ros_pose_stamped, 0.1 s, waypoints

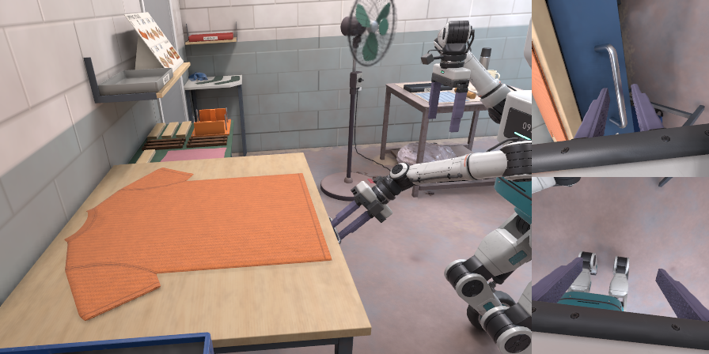R 362 -90 329, 0 0 -100, 0 -100 0, 128. L 723 50 46, 74 0 -67, -67 1 -74, 39. Base. Camera 965 987 694, -4 -90 -43, -100 6 -5
right_pose: {position: {x: 0.3617, y: -0.0897, z: 0.3287}, orientation: {x: 1.000, y: -0.001, z: 0.000, w: 0.000}}
right_gripper: {position: 0.1280}
left_pose: {position: {x: 0.7227, y: 0.0496, z: 0.0458}, orientation: {x: -0.643, y: 0.648, z: -0.289, w: 0.288}}
left_gripper: {position: 0.0385}
base: {forward: 0.0000, left: 0.0000, turn_left: 0.000}

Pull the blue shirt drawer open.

right_pose: {position: {x: 0.3617, y: -0.0898, z: 0.3287}, orientation: {x: 1.000, y: -0.001, z: -0.001, w: 0.000}}
left_pose: {position: {x: 0.7271, y: 0.0496, z: 0.0421}, orientation: {x: -0.640, y: 0.651, z: -0.288, w: 0.287}}
base: {forward: 0.0003, left: 0.0000, turn_left: 0.000}
